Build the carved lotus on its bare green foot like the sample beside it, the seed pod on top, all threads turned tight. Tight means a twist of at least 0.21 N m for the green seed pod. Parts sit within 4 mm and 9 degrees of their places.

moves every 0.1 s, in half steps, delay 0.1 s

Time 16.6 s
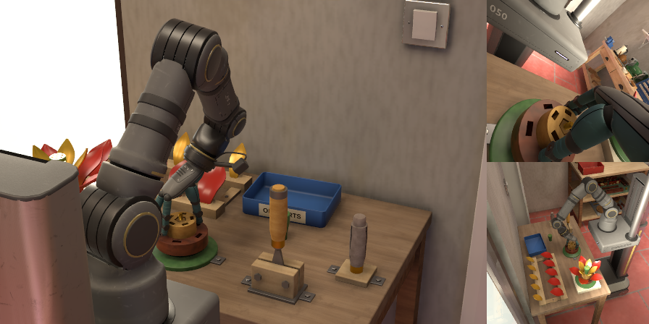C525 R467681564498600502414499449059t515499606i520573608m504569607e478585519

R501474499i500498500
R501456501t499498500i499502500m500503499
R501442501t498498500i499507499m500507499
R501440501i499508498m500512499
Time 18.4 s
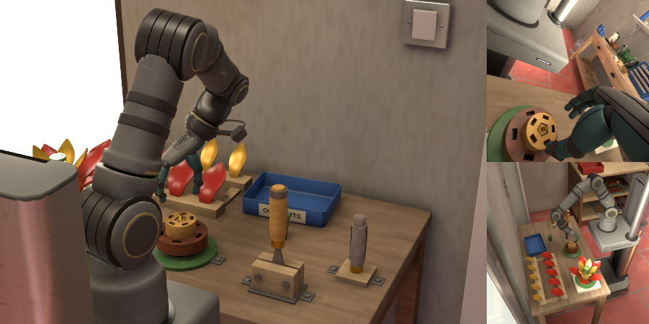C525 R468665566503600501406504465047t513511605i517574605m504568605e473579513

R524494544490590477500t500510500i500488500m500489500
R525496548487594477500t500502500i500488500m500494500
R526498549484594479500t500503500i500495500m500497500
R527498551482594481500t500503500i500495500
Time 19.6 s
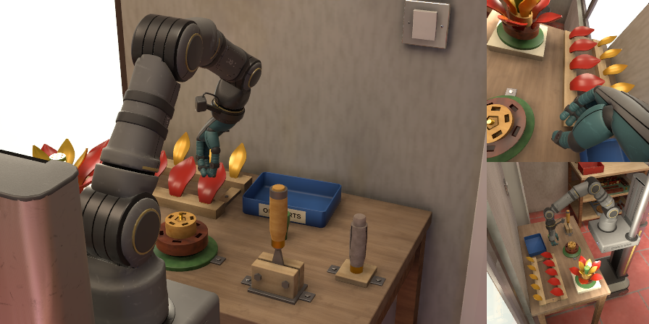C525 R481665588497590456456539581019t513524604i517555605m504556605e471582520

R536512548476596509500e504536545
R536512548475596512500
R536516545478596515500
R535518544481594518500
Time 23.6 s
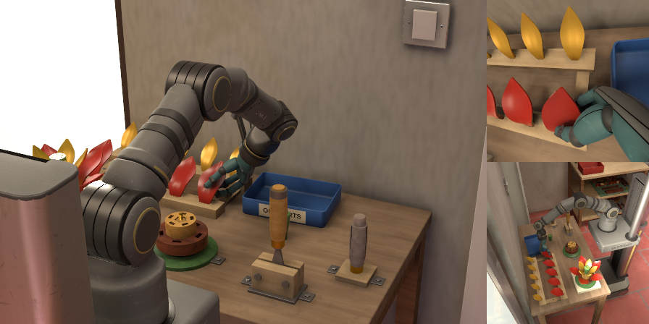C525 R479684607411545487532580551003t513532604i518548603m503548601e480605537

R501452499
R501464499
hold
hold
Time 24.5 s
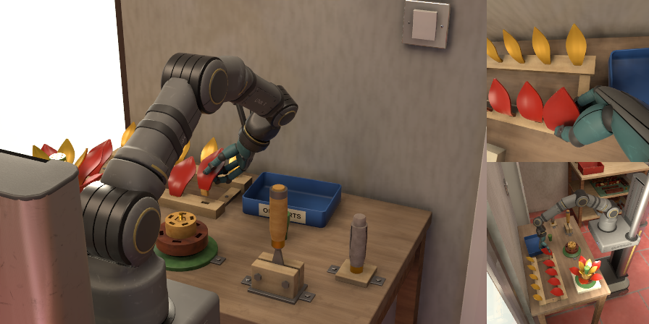C525 R479676607411545487532580551003t513532604i518548603m503547601e479601535

R498460483500494500500
R493442469501474501500
R489438456501450501500
R484442444500428503500
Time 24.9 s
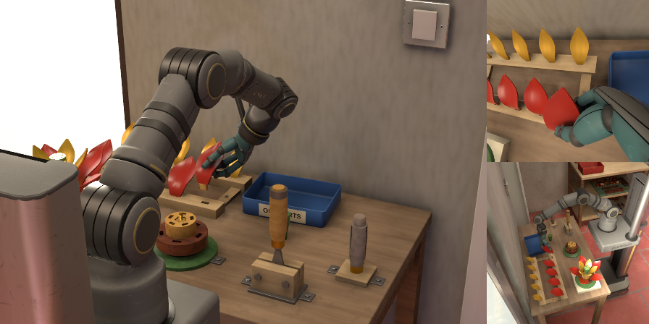C525 R478671604412544482529579553003t513532604i518548603m503547601e478599534

R482450438500414503500
R480458434500406503500
R477466434500402503500
R477472434500402503500
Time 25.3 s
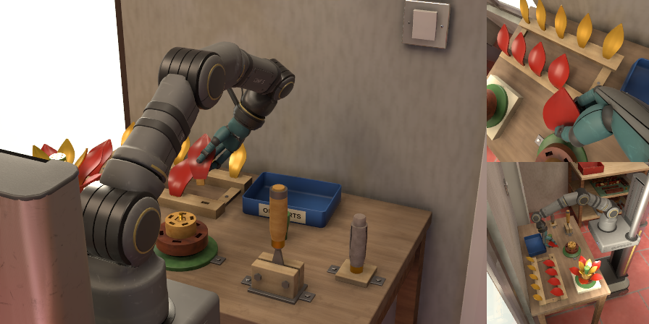C525 R476663594428544446503579561003t513532604i518548603m503547601e478599534

R476476435500402503500
R476478435500402503500
R474482437499402501500
R473484438497402503500
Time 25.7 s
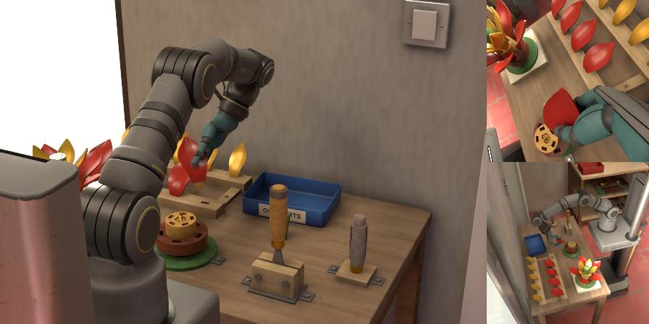C525 R473659583465544417471579554003t513532604i518548603m503547601e475599536

R474488439499402501500
R474490439499404501500
R476492438499404501500
R476494438497404500500e447454472
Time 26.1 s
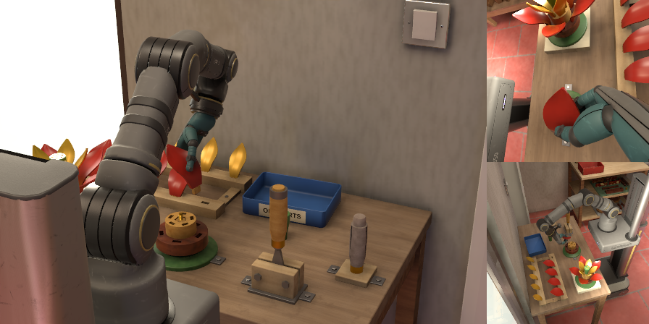C525 R471658573510543410448579532003t513532604i518548603m503547601e469595535

R477494440497402500500e446452465
R477496442497402500500
R480498442497402500500
R481500444497402500500
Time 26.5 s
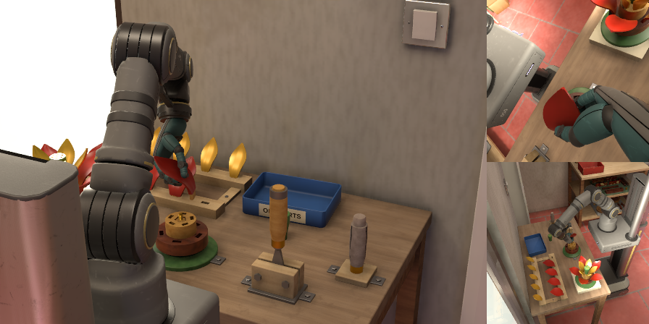C525 R468657564554542427439579501003t513532604i518548603m503547601e461588530

R484502447497404500500
R485504448497404500500
R487506450497404500500
R489510453497402500500
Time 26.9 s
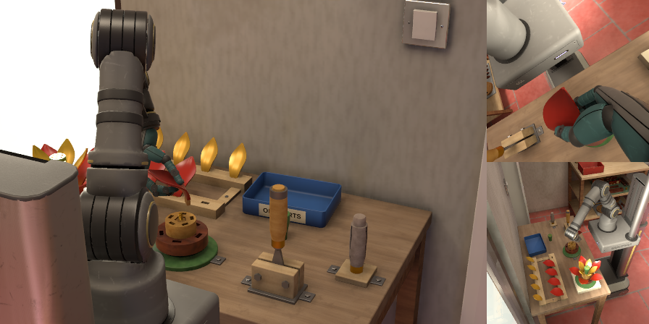C525 R467658557583541462447579470003t513532604i518548603m503547601e455580521

R491512457497402500500
R495516462499404499500
R496520466499404499500
R500526470499408499500
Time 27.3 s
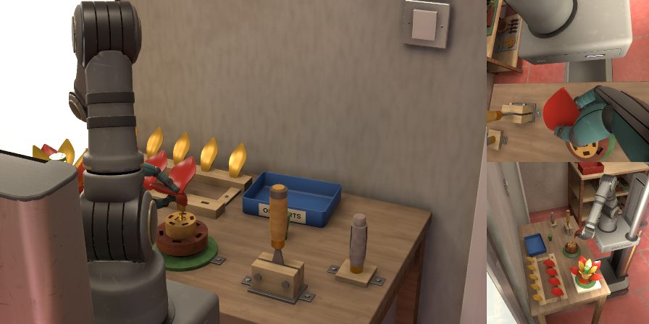C525 R465660552591540509470579447003t513532604i518548603m503547601e452574509

R500534476499414499500
R502546485499432499500
R502556493500454500500
R503558497500474500500
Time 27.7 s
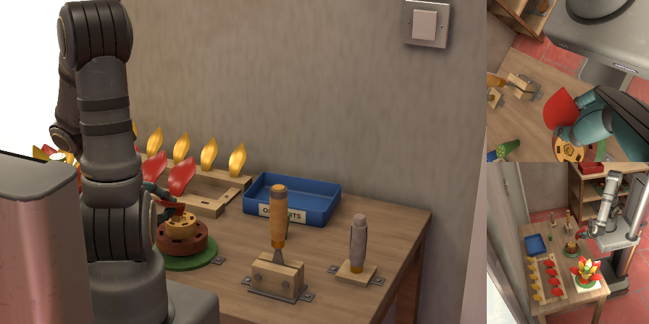C525 R465665550579539547497579439003t513532604i518548603m503547601e450571498

R501554499
R501538499
hold
hold
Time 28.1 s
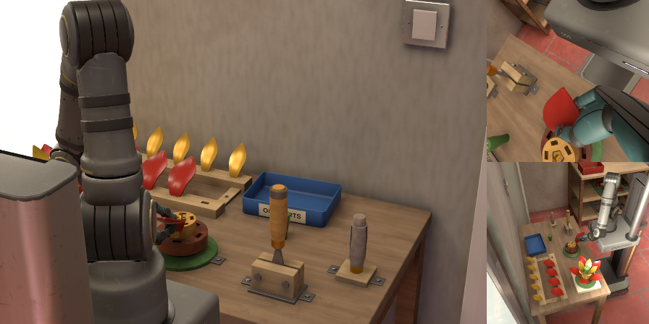C525 R464673550575539553502579439003t513532604i518548603m503547601e450572502

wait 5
R504498502
hold
hold
hold
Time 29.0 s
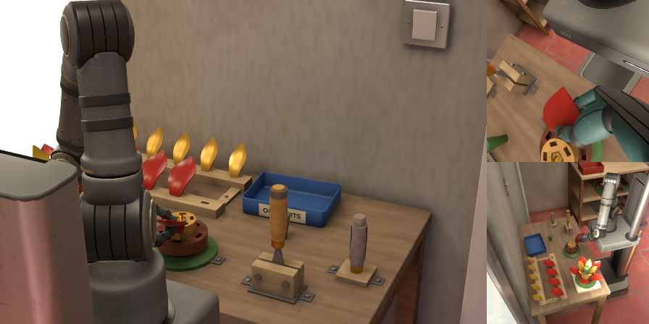C525 R465673550575539553502579439003t513532604i518548603m503547601e450572503

hold
R503502500497500500500
R503504500
R503506500499498499500
R501508501
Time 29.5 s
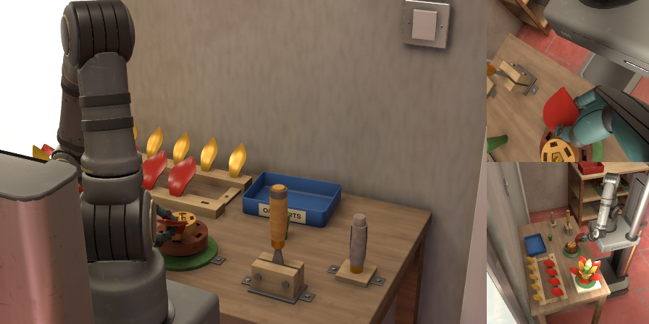C525 R465674550575539553502579438003t513532604i518548603m503547601e450572504

R501510501
R501512501500500500500
R503510500
hold
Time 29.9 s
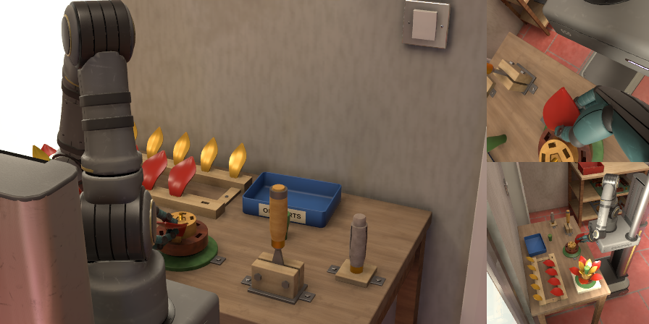C525 R465675550575539553503579439003t513532604i518548603m503547601e450573505

hold
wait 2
R501502501
R501506501
R501510501
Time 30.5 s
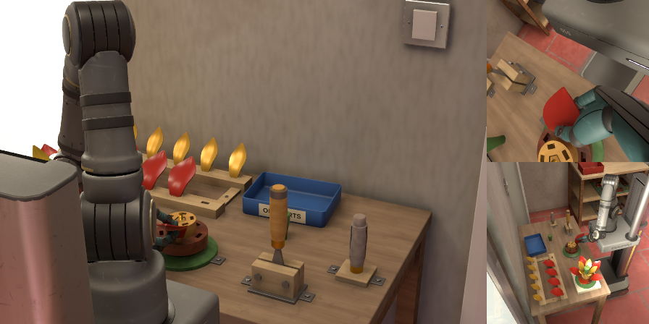C525 R465676550575539553503579438003t513532604i518548603m503547601e450573506

R501514501
R500512500
hold
hold
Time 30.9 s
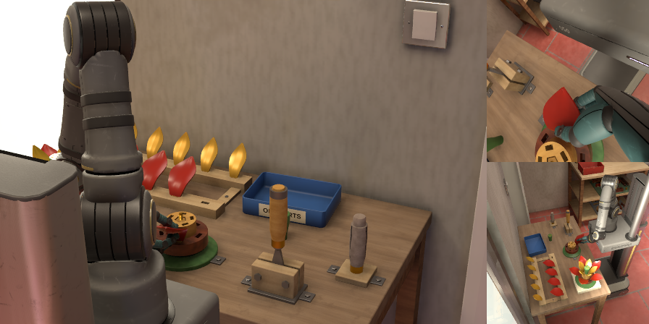C525 R465678550575539553503579438003t513532604i518548603m503547601e449574508

hold
R503500500
hold
hold
Rt500504499i500498499m500499499
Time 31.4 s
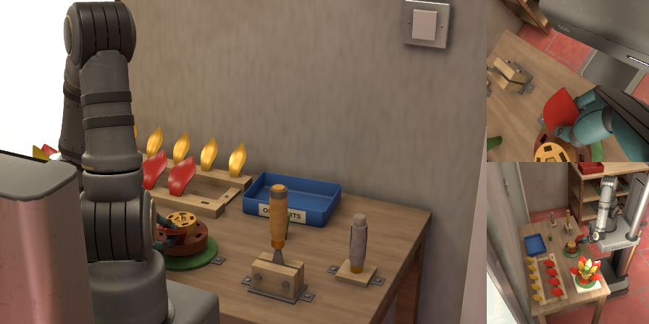C525 R465678550575539553503579438003t513532604i518548603m503547601e449574509

Rt499500500i500499500m500500501
R500500500t500499500i500501500m500501500
Rt500498500i500502500m500502500
R499498499t500498500i500503500m500503500
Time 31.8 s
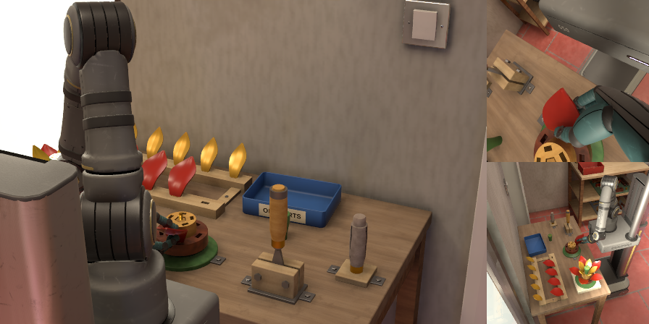C525 R465678550575539553503579438005t513530604i518549603m503547601e449574509

R499498496t500497500i500503500m500503500
R491492487t500498500m500501500
R481486477m500499500
R470480468t500496500i500502501m500501502
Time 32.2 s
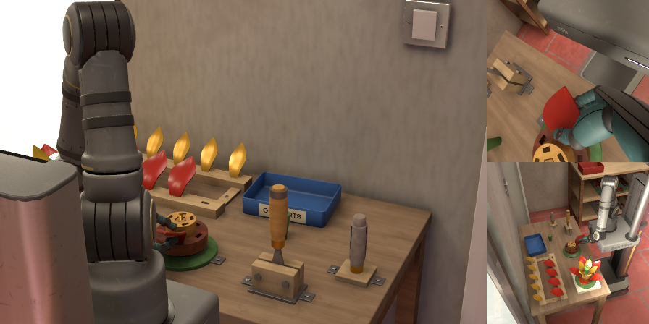C525 R464678549575539553503579438010t513528604i518552603m503550601e449574508

R465476459499500499500m500502502
R462472456m500504502
R464466457t500498500i500501501m500504502
R472454469499502501500i500502501
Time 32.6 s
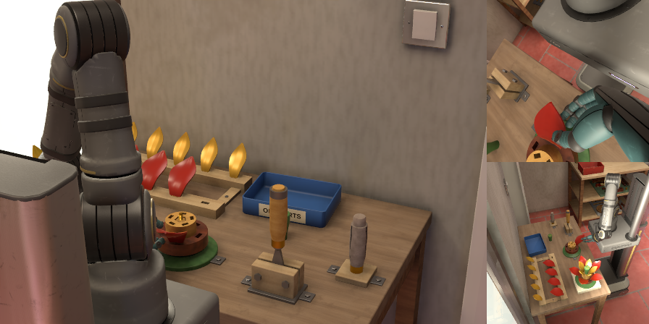C525 R458674543575539553503579438016t513524604i518554604m503552603e448572503

R481446482500506500500t500499500m500502502
R491448502501526501500
R498456518503546500500m500501501
R503464533503570500500
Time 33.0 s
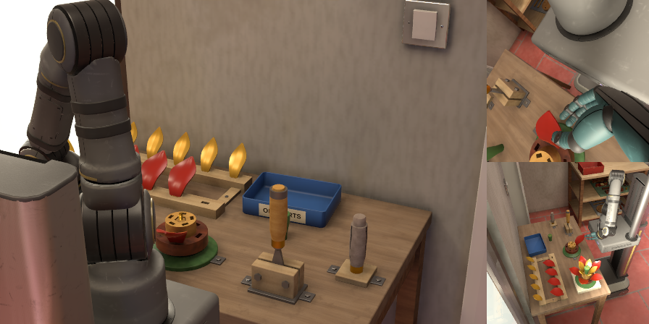C525 R455666540578539549499579438019t513524604i518555605m503555605e448570494

R504470543501582499500
R508476550501592499500
R510480553503594497500
R513484556503596497500
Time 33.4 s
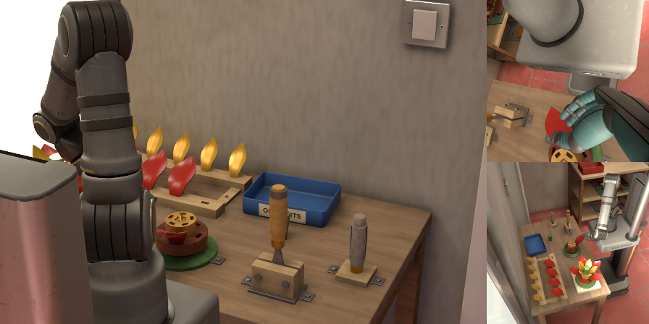C525 R456662545592538512474579445019t513523604i518555605m503555605e449572504

R516486556503596497500
R517486557503596497500
R519488556503596497500
R520490558503596494500
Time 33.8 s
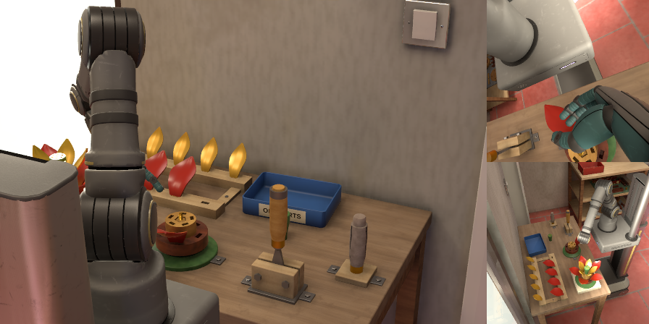C525 R458659552586537465451581466019t513523604i518555605m503555605e452578517

R522492553502592496500
R518494540502568496500
hold
hold
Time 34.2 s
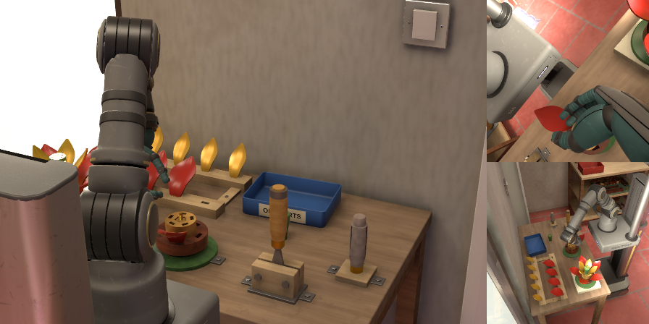C525 R459658559563536431443582491019t513523604i518555605m503555605e456584526

hold
hold
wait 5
R506496516501530501500
R513494532503558500500
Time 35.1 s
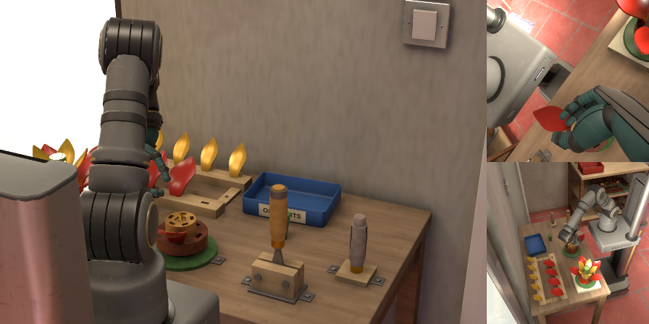C525 R460658560560536429443582494019t513523604i518555605m503555605e457585527

R521492546501584499500
R526494552500594497500
R529494552499596499500
R530496554499596499500
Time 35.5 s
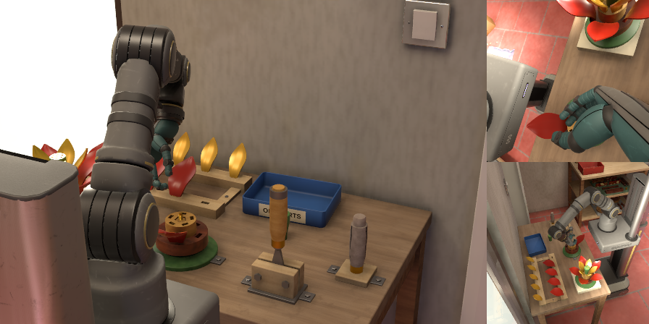C525 R461657566527537411447583518019t513523604i518555605m503555605e461589531

R532496552499596499500
R532498552497596497500
R532500552497598497500
R530500554497598497500
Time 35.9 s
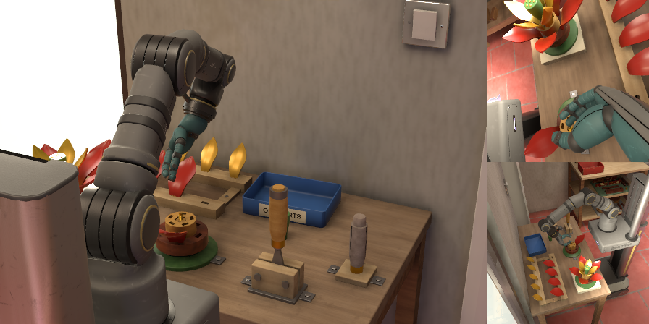C525 R464657574480536409463583541019t513523604i518555605m503555605e468594534

R530502554497598497500
R529502552496596498500
R530504554496596498500
R530506557497596500500
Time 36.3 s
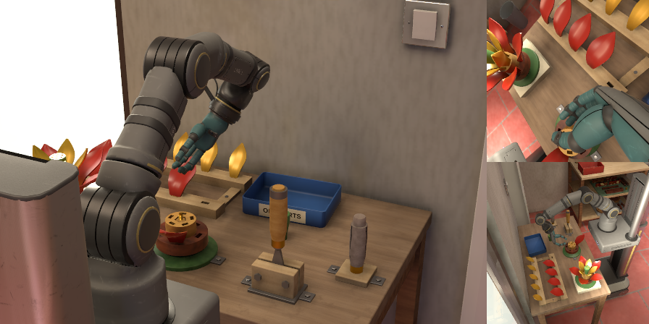C525 R467657583437535430489585552019t513523604i518555605m503555605e473594532

R534512564497598500500
R536520575497594500500
R542538597497572500500
R545558614499546499500
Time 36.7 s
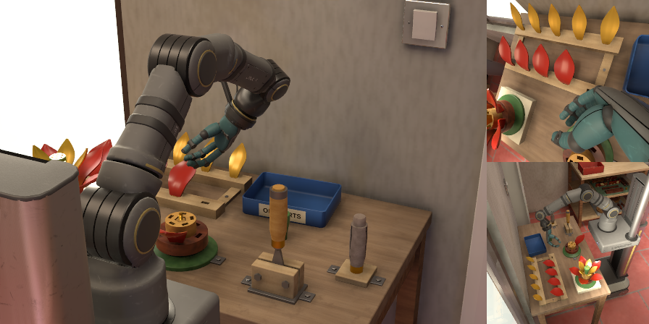C525 R471659594411534469515586549019t513523604i518555605m503555605e475592529

R538586606500522500500
R522604586
R498602554
R475586531
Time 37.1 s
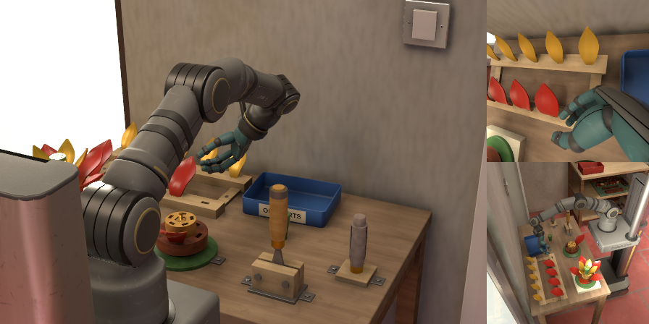C525 R476672610408534482522586546019t513523604i518555605m503555605e480606538

R454562518
R441544513503500497500
R437528509507500496500
R440518506509500495500
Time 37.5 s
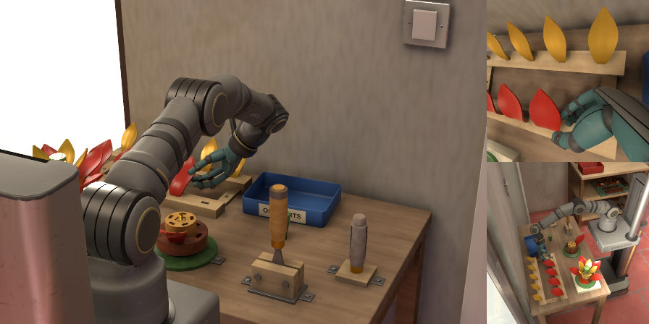C525 R470682614408534482522586546019t513523604i518555605m503555605e479614541

R456510502509500495500
hold
hold
hold
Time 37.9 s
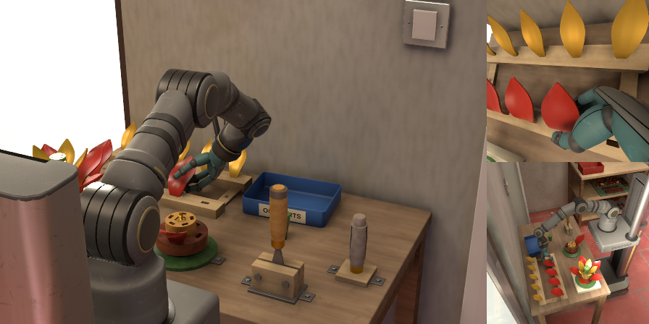C525 R463684614409537483525583550019t513523604i518555605m503555605e475610541

hold
hold
Rt500504501i501497500m500496499
Rt500506499i500495498m500495498
Rt501507499i500495499m500495498
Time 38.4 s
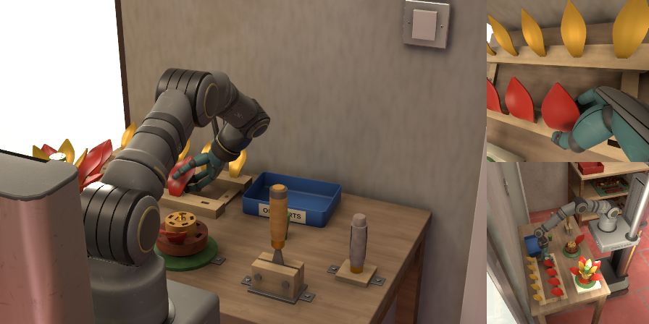C525 R463684614409537483525583550019t513524604i518555605m503555605e475610541

Rt501509498i500495499m500495498
Ri500495498m500495497
Rt501507498i500495498
Rt501508498i499495498m501495498
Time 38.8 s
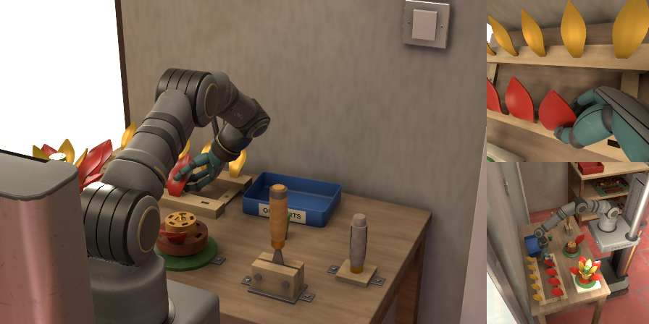C525 R463684614409537483525583550006t513531604i518549604m503551604e475610541

Rt500509497i499495498
hold
Rm500497499
Rm500498499
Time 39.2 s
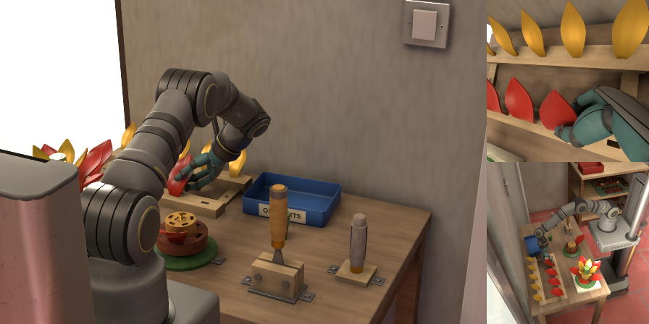C525 R463684614409537483525583550004t513532604i518548603m504550603e475610541

hold
hold
R501482499
R501468499
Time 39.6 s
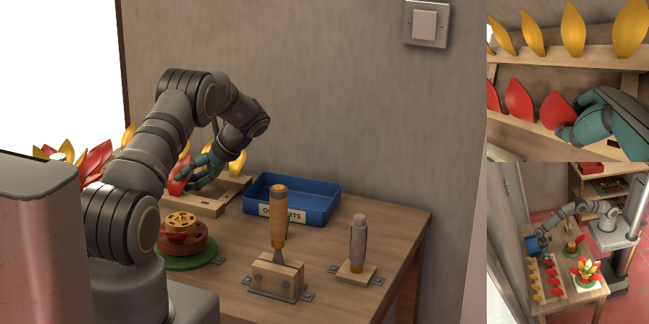C525 R463684614409537483525583550004t513532603i518548603m504550603e475610541

R500454500
R500452500e489478494
R500464500
hold
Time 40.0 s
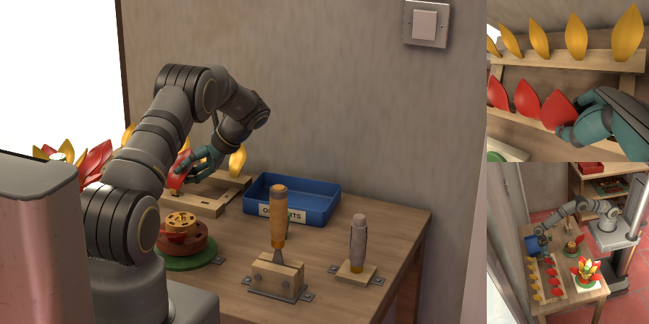C525 R463679614409537483525583550004t512532603i518548603m504549603e475607540

R501490499
hold
hold
hold
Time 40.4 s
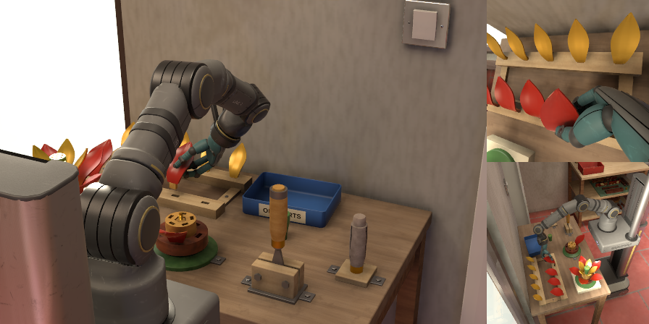C525 R463676614409537483525583550004t512532603i518548603m504549603e474606540

R502478496
R500458492500494500500
R497436481500476500500
R494426470500454500500
